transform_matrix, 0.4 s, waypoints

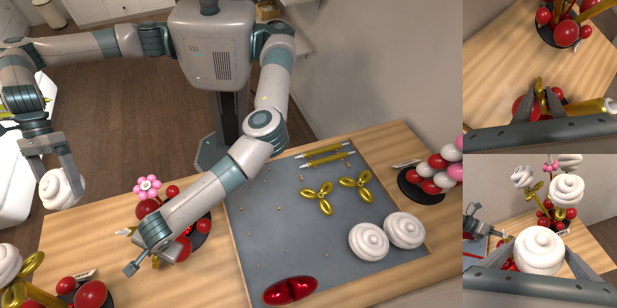R 686 -324 330, 64 24 -73, 2 -96 -29, 118. L 795 -72 146, 15 -31 -94, -28 -92 26, 34. Base. Camera 832 218 882, -51 -13 -85, -16 99 -6
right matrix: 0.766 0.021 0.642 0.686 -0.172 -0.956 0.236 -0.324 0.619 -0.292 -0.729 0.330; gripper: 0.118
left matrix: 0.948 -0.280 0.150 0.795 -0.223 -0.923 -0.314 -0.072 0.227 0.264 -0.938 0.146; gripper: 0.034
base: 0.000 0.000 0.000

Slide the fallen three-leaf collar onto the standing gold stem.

right matrix: 0.767 0.021 0.642 0.686 -0.173 -0.956 0.237 -0.324 0.619 -0.292 -0.729 0.331; gripper: 0.112
left matrix: 0.948 -0.279 0.152 0.801 -0.221 -0.924 -0.313 -0.083 0.228 0.263 -0.938 0.113
base: 0.000 0.000 -0.001
